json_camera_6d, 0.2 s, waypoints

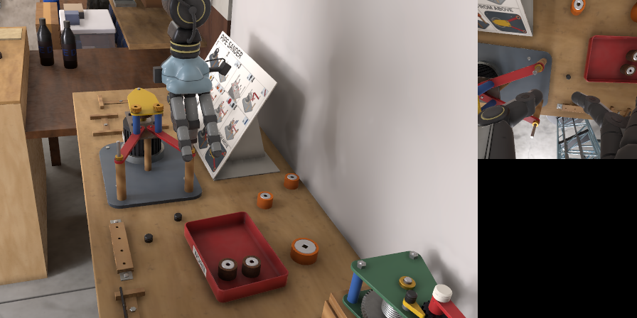R -121 -61 1125, -7 86 50, 38 49 -79, 49, tips 0 -37 176, 30 125 156, 0 35 178, -30 123 158. Camera 1572, 7 -86 -51
{"arm": {"position": [-0.121, -0.061, 1.125], "rotation": [0.922, -0.135, 0.363, 0.380, 0.489, -0.785], "gripper": 0.049, "thumb": [0.000, -0.037, 0.176], "index": [0.030, 0.125, 0.156], "middle": [0.000, 0.035, 0.178], "ring": [-0.030, 0.123, 0.158]}}

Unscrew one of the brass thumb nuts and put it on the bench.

{"arm": {"position": [-0.135, -0.086, 1.144], "rotation": [0.996, 0.032, 0.078, 0.050, 0.510, -0.859], "gripper": 0.049, "thumb": [0.000, -0.038, 0.176], "index": [0.030, 0.125, 0.156], "middle": [0.000, 0.035, 0.178], "ring": [-0.030, 0.125, 0.157]}}
